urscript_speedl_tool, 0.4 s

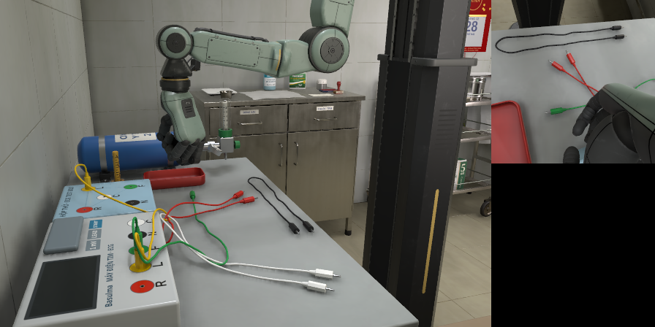R -176 272 979, -51 79 35, 65 62 -45, 9, tips 22 36 128, 23 77 130, 8 53 90, -13 48 79. Base. Camera 385, 0 29 96, 100 0 0

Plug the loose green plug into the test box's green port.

speedl(in_tool([0.021, 0.036, 0.012, -0.17, 0.12, -0.69]), a=5)
rq_move(234)
set_thumb([0.000, 0.000, 0.000])
set_index([0.000, 0.000, 0.000])
set_middle([0.000, 0.000, 0.000])
set_ring([0.000, 0.000, 0.000])
set_base([0.000, 0.000, 0.000])
